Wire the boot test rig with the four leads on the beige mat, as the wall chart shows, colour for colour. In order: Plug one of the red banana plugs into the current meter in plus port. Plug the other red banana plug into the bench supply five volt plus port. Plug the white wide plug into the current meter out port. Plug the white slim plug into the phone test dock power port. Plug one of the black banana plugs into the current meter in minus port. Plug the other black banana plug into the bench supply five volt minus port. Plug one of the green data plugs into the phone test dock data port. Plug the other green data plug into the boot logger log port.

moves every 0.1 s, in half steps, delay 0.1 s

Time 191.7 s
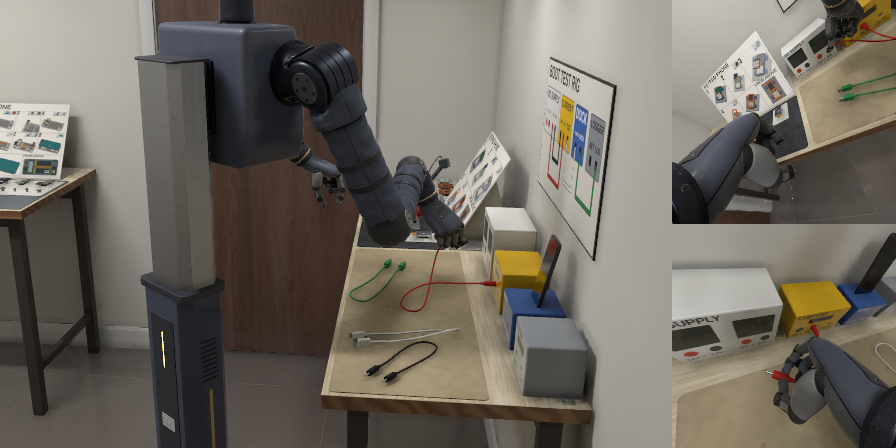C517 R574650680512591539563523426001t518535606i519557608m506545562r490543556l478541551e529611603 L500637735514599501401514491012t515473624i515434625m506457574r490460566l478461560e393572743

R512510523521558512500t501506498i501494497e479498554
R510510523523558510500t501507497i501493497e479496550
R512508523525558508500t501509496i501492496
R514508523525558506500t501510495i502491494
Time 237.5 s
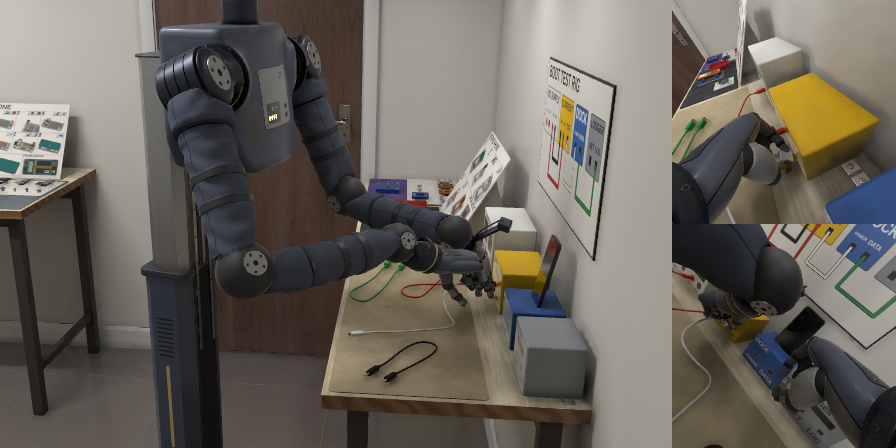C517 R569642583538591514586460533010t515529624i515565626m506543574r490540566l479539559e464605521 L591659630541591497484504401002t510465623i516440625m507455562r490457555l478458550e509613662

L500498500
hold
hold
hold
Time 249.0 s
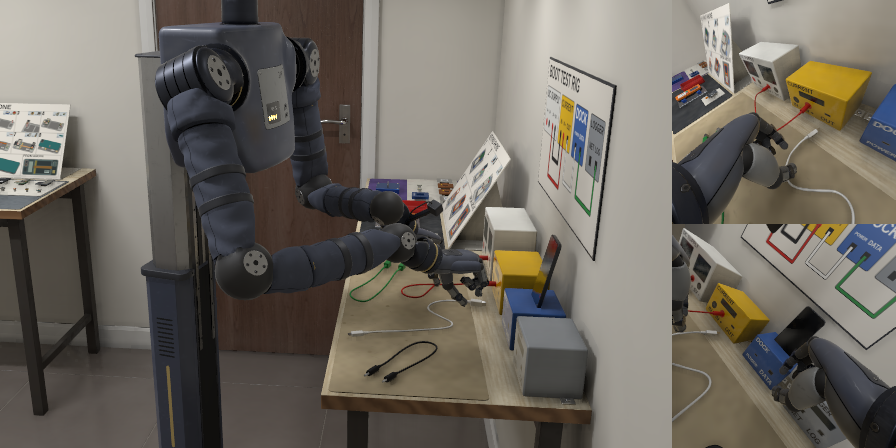C517 R569642583538591514585460533010t515529624i515565626m506543574r490540566l479539559e464605522 L563651631533593481449501414013t515473624i515433626m506456574r490460566l479461559e490616686

R500500500 L574514500495472494500
L554526501497480494500
L532530501500488496500e520498480
L514522503500494498500
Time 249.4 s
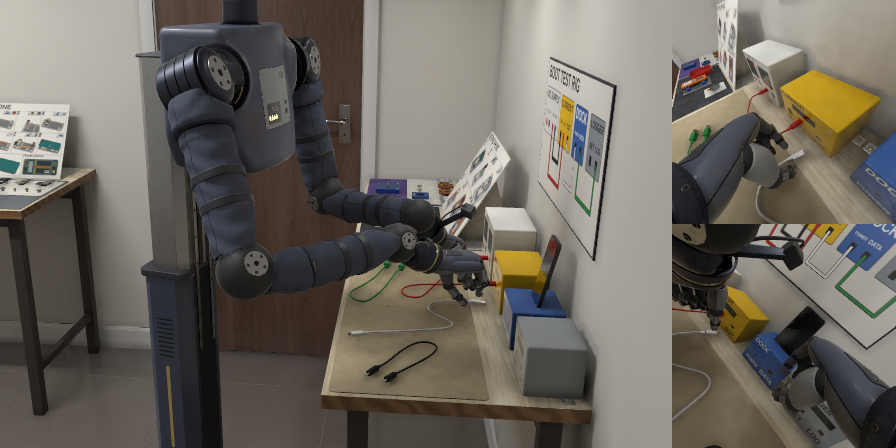C517 R569642583538591514586460532010t515529624i515565626m506543574r490540566l479539559e464605522 L577654631539591485464500407013t515473624i515433626m506456574r490460566l479461559e497616676

L506510499
R500500498 L502504498
hold
hold
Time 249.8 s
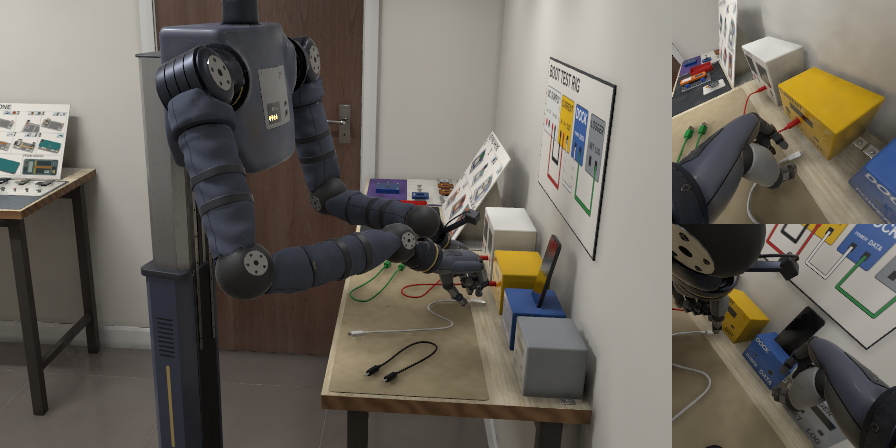C517 R569642583538591514586460533010t515529624i515565626m506543574r490540566l479539559e464605522 L579656631540591486466500406013t515473624i515433626m506456574r490460566l479461559e498616675

hold
L503508506
L507520509500498500500
L509530511
L509534511500498500500
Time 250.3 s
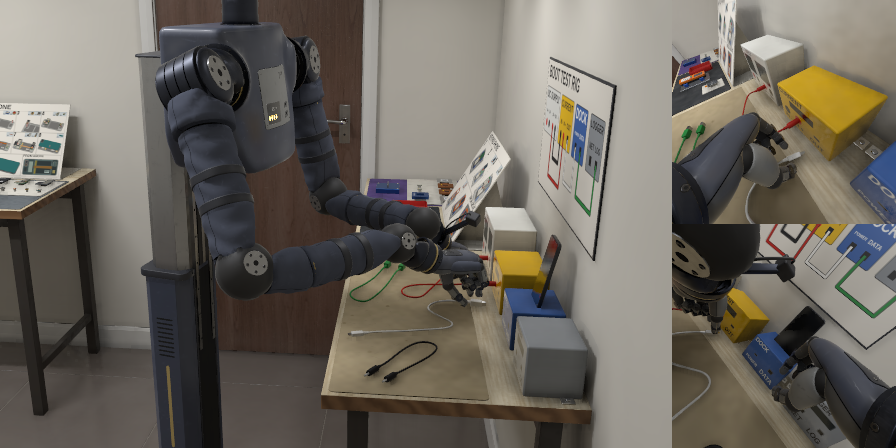C517 R569642583538591514586460533010t515529624i515565626m506543574r490540566l479539559e464605521 L580658632540591486466500406013t515473624i515433626m506456574r490460566l479461559e498616675

L507532509
L502526504
L500518500e507498505
L500510500e511496509
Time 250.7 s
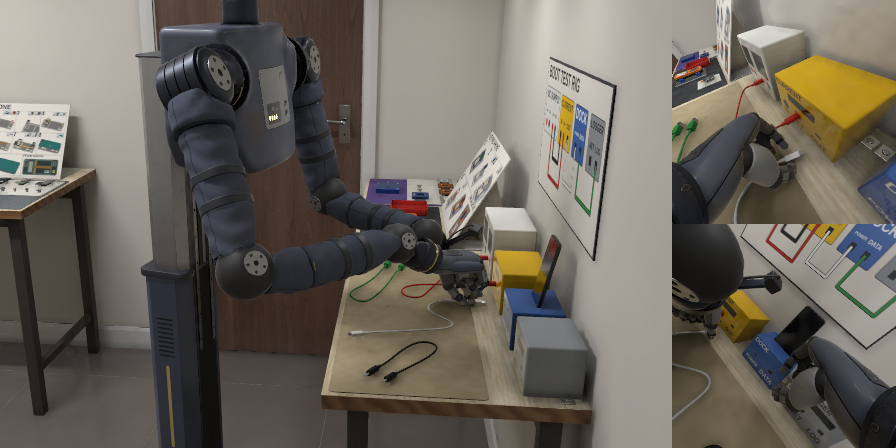C517 R569642583538592514586460533010t515529624i515565626m506543574r490540566l479539559e464605521 L581665634540591487467500405013t515473624i515433626m506456574r490460566l479461559e498616674

Le507496507
hold
hold
Lt500496500i500505500
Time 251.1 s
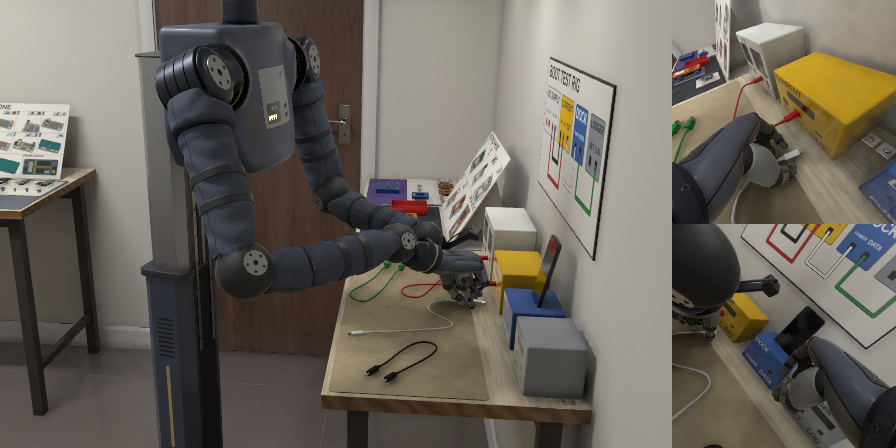C517 R569642583538591514585460533010t515529624i515565626m506543574r490540566l479539559e464605521 L581666634540591486467500406013t515473624i515433626m506456574r490460566l479461559e500616676

R500500502 L500502502t500495500i500506500
Lt500495500i500506500
L500502502500498500500t500494500i501506500
Lt500494500i501506500
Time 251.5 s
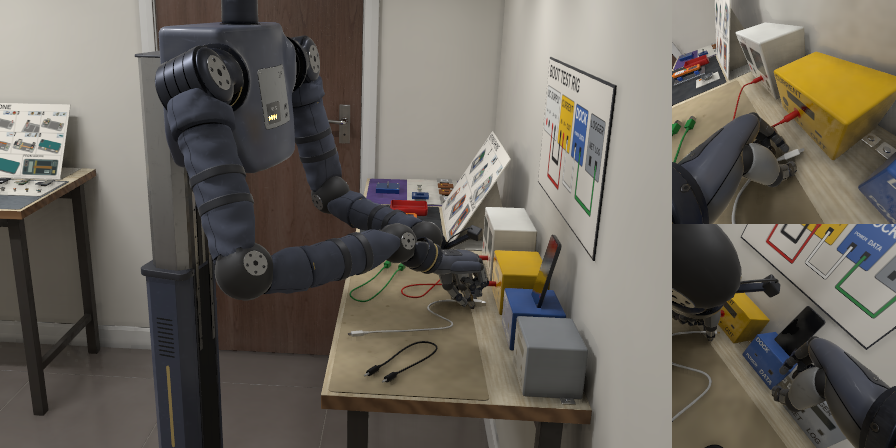C517 R569642583538591514586460533010t515529624i515565626m506543574r490540566l479539559e464605522 L581666634540591486467500406008t516471625i516439626m506456574r490460566l479461559e500616676

Lt500494500i501506500
Lt500494500i500501500
Lt499497499i500503499
Lt500493497i501509497m500500499r500500499l500500499
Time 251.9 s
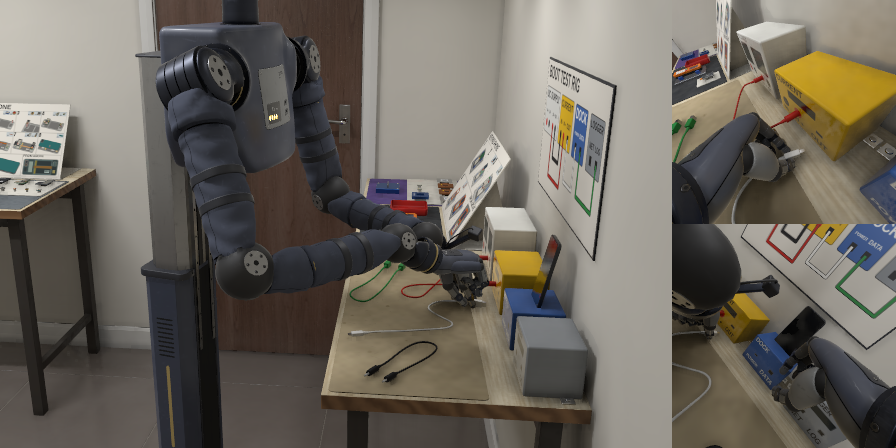C517 R569642583538591514586460533010t515529624i515565626m506543574r490540566l479539559e464605522 L581666634540591486468500405000t516464625i516442626m506456574r490460566l479461559e500616675

Lt501489496i502515495m500500497r500500497l500500497
Lt501486495i503517494
Lm500500497r500500497l501499497
Lm500500497r500500497l501499498
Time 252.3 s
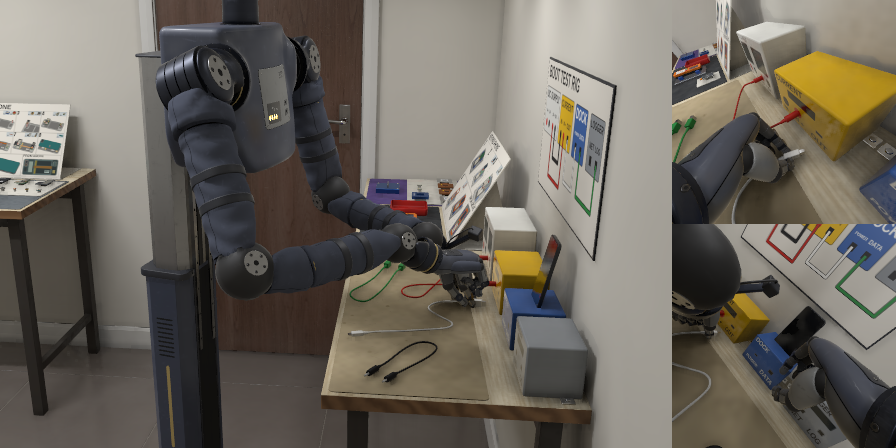C517 R569642583538592514586460533010t515529624i515565626m506543574r490540566l479539559e464605522 L581666634540591486468500405000t515464624i516445626m506456571r490460563l479461557e500616675

Lt502486495m500500497r500500497l501499498
Lm500500497r500500497l500500498
hold
L490494501m500500497r500499497l500500498
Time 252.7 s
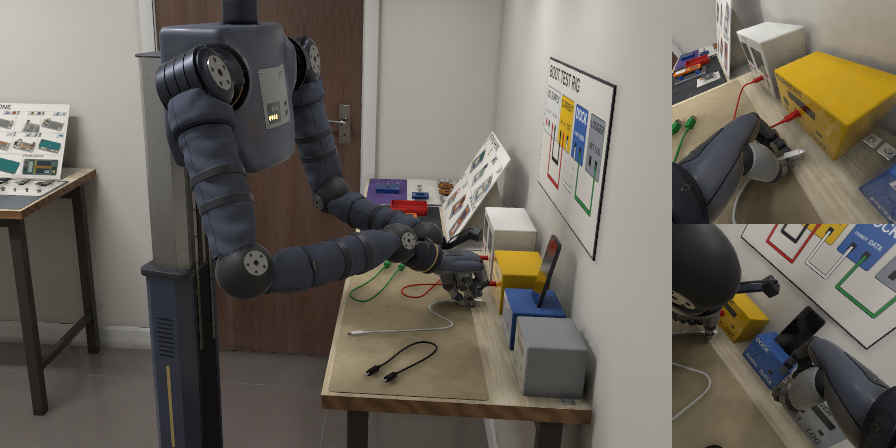C517 R569642583538591514586460533010t515529624i515565626m506543574r490540566l479539559e464605522 L581666634540591486468500405000t515463624i517445626m506456568r490460560l479460554e500616675

L478488502500504500500
L468484501500512500500
L464480500500520500500m500499497r499499498l500499498
L474480497500538500500
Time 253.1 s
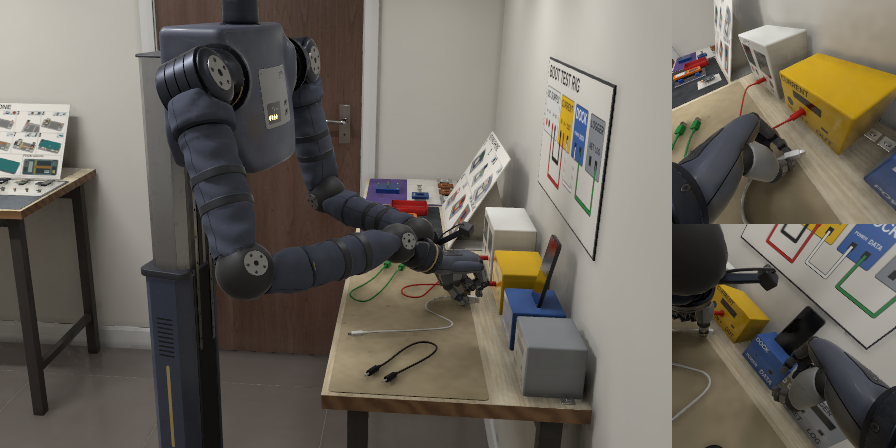C517 R569642583538591514586460533010t515529624i515565626m506543574r490540566l479539559e464605522 L576664634539591484462500407000t515463624i517445626m506456565r491459558l479460552e497616678

L487482493502554502500e502482576
R500500500 L495482488502564502500r500498499e516474583
L497484486500568502500e520468582
L499486486500568502500e526462580
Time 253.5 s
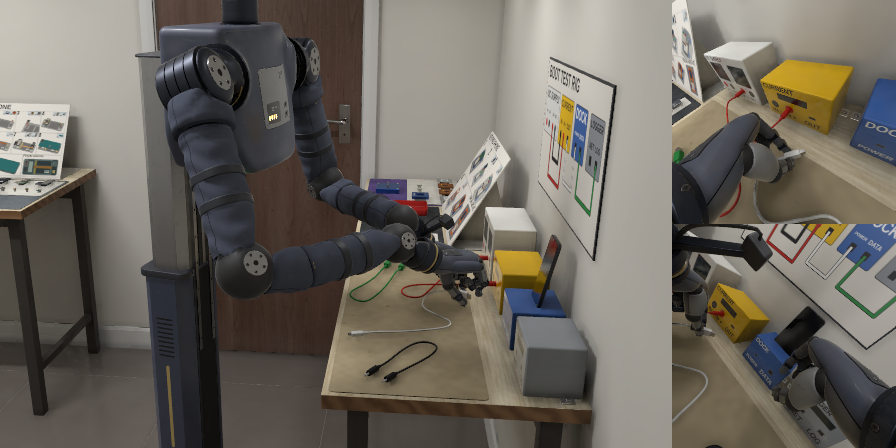C517 R569642583538591514585460533010t515529624i515565626m506543574r490540566l479539559e464605522 L573660631529591471429501429000t515463624i517445626m506455563r490458556l478459551e496613693

L499486486500566500500e531456571
L501490486500558500500e532458557
L501498490500546500500e528466541
L501510494500528500500
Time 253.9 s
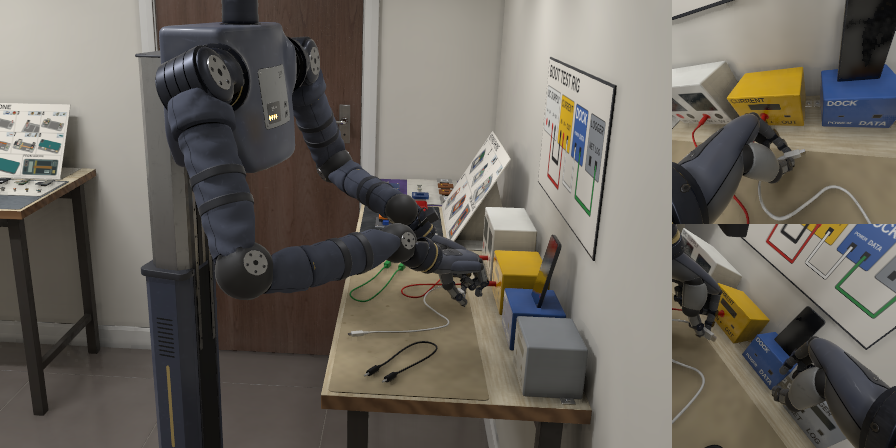C517 R569642583538591514586460533010t515529624i515565626m506543574r490540566l479539559e464605522 L572658628514592463406501467000t516463624i517445626m506455563r490457556l478459551e502604708

L500520498500512500500
L500526498500504500500
L500528500
L500526500
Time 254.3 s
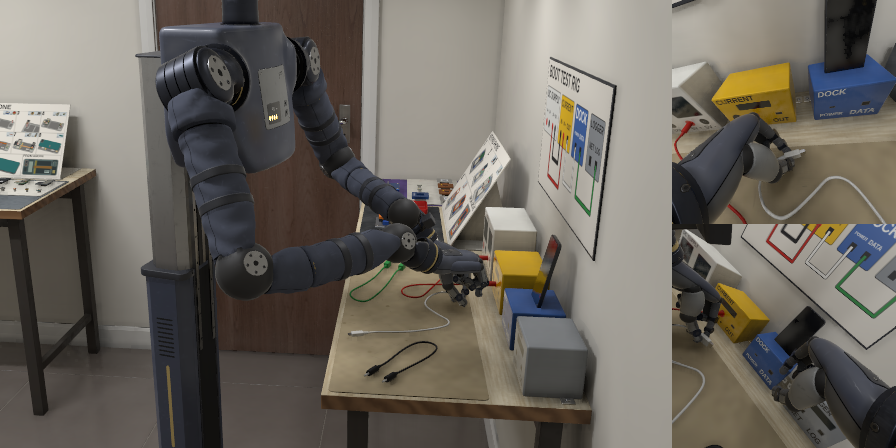C517 R569642583538591514586460533010t515529624i515565626m506543574r490540566l479539559e464605522 L572662628510592462403501476000t516463624i517445626m506455563r490457556l478459551e504603710

L500522500
L500514500
L500506500
L500502500
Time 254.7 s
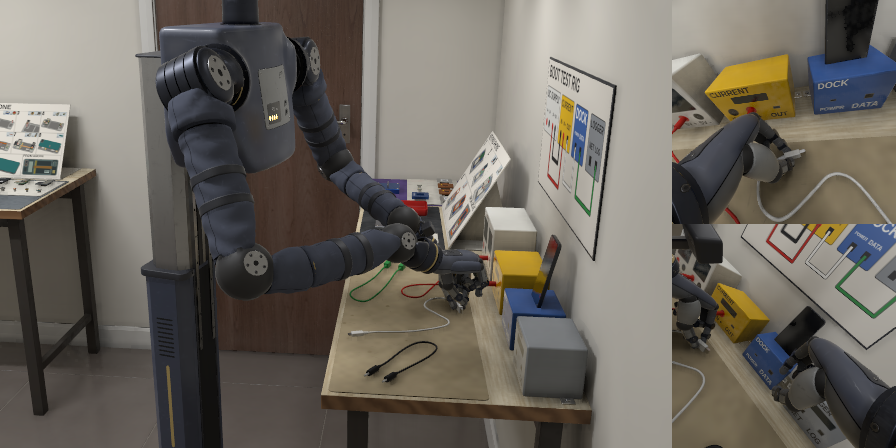C517 R569642583538592514586460533010t515529624i515565626m506543574r490540566l479539559e464605522 L572666628510592462403501476000t516463624i517445626m506455563r490457556l478459551e503604708

hold
Lt503487496
hold
Lt502490497i501512495
